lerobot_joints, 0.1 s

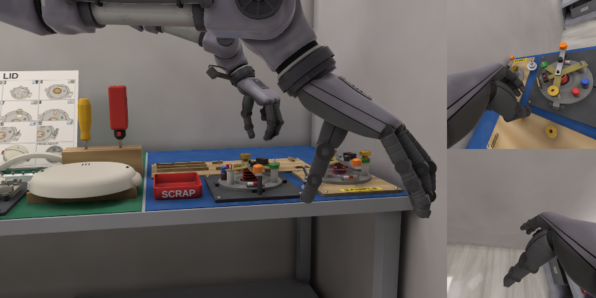R joints 28 -15 58 161 50 -170, 622 -8 113, 0 0 -100, 100 0 0, 96, tips 15 -12 123, 26 105 124, 5 106 125, -16 106 122, -40 102 103. L joints -16 54 84 77 -39 -38, 374 563 98, -1 1 -100, -95 32 1, 30, tips 15 -24 125, 22 -70 125, 5 -69 125, -11 -40 66, -27 -38 59. Torso joints 756. Base. Camera 627 -523 253, -30 94 -17, 95 30 -1
{"right_j1.pos": 28.3, "right_j2.pos": -15.0, "right_j3.pos": 57.6, "right_j4.pos": 160.6, "right_j5.pos": 50.2, "right_j6.pos": -169.6, "right_grip.pos": 100, "right_thumb_x.pos": 15.0, "right_thumb_y.pos": -12.0, "right_thumb_z.pos": 123.1, "right_index_x.pos": 25.9, "right_index_y.pos": 105.4, "right_index_z.pos": 124.4, "right_middle_x.pos": 5.0, "right_middle_y.pos": 106.3, "right_middle_z.pos": 125.3, "right_ring_x.pos": -16.1, "right_ring_y.pos": 106.2, "right_ring_z.pos": 121.7, "right_little_x.pos": -39.7, "right_little_y.pos": 102.0, "right_little_z.pos": 103.2, "left_j1.pos": -15.8, "left_j2.pos": 53.6, "left_j3.pos": 83.8, "left_j4.pos": 77.4, "left_j5.pos": -38.8, "left_j6.pos": -37.8, "left_grip.pos": 32, "left_thumb_x.pos": 15.0, "left_thumb_y.pos": -24.2, "left_thumb_z.pos": 124.5, "left_index_x.pos": 22.5, "left_index_y.pos": -69.5, "left_index_z.pos": 125.2, "left_middle_x.pos": 5.0, "left_middle_y.pos": -69.4, "left_middle_z.pos": 125.1, "left_ring_x.pos": -11.3, "left_ring_y.pos": -39.9, "left_ring_z.pos": 65.8, "left_little_x.pos": -27.2, "left_little_y.pos": -38.1, "left_little_z.pos": 59.2, "t1.pos": 755.7, "forward.pos": 0.0, "left.pos": 0.0, "turn_left.pos": 0.0}

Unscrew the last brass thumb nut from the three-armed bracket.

{"right_j1.pos": 28.3, "right_j2.pos": -14.9, "right_j3.pos": 57.6, "right_j4.pos": 160.6, "right_j5.pos": 50.2, "right_j6.pos": -169.7, "right_grip.pos": 100, "right_thumb_x.pos": 15.0, "right_thumb_y.pos": -12.0, "right_thumb_z.pos": 123.1, "right_index_x.pos": 25.9, "right_index_y.pos": 105.4, "right_index_z.pos": 124.4, "right_middle_x.pos": 5.0, "right_middle_y.pos": 106.3, "right_middle_z.pos": 125.3, "right_ring_x.pos": -16.1, "right_ring_y.pos": 106.2, "right_ring_z.pos": 121.8, "right_little_x.pos": -39.7, "right_little_y.pos": 102.0, "right_little_z.pos": 103.2, "left_j1.pos": -7.8, "left_j2.pos": 53.2, "left_j3.pos": 75.9, "left_j4.pos": 91.0, "left_j5.pos": -55.4, "left_j6.pos": -69.0, "left_grip.pos": 32, "left_thumb_x.pos": 14.8, "left_thumb_y.pos": -24.2, "left_thumb_z.pos": 124.5, "left_index_x.pos": 22.1, "left_index_y.pos": -68.7, "left_index_z.pos": 125.1, "left_middle_x.pos": 5.0, "left_middle_y.pos": -69.0, "left_middle_z.pos": 125.1, "left_ring_x.pos": -11.3, "left_ring_y.pos": -39.6, "left_ring_z.pos": 65.8, "left_little_x.pos": -27.5, "left_little_y.pos": -38.2, "left_little_z.pos": 58.6, "t1.pos": 755.7, "forward.pos": 0.0, "left.pos": 0.0, "turn_left.pos": 0.0}
